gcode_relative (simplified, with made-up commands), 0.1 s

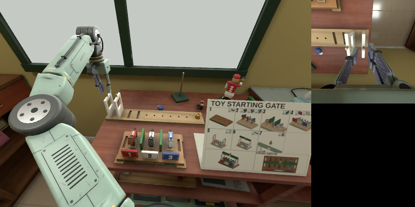R 769 305 186, -1 -1 -100, -1 100 -1, 27. Base. Camera 242 6 529, 78 6 -62, 8 -100 0

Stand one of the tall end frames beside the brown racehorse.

G91 G1 X-0.3 Y0.0 Z-0.4
